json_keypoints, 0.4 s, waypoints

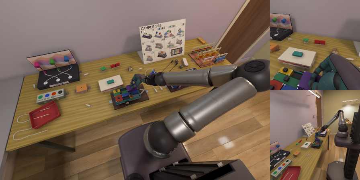R 449 3 98, 2 58 -81, 100 2 4, 1, tips 16 35 124, 16 58 126, 7 45 65, -10 42 58, -21 41 52. Base. Camera 8 130 733, 52 -18 -83, -32 -95 0
{"arm": {"points": [446.0, -67.2, 195.2, 438.4, 2.8, 97.5, 459.3, 3.1, 98.3], "thumb": [16.4, 35.3, 124.5], "index": [15.7, 58.0, 126.1], "middle": [6.6, 44.5, 65.2], "ring": [-10.0, 41.9, 58.2], "little": [-21.3, 41.2, 52.4]}, "base": [0.0, 0.0, 0.000]}

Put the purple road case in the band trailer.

{"arm": {"points": [447.3, -69.0, 186.0, 440.2, 0.9, 88.2, 460.2, 1.2, 89.0], "thumb": [16.8, 42.3, 122.5], "index": [16.6, 50.3, 123.8], "middle": [6.5, 44.6, 65.3], "ring": [-10.2, 42.4, 57.7], "little": [-21.3, 41.1, 51.7]}, "base": [-0.2, 0.2, 0.000]}
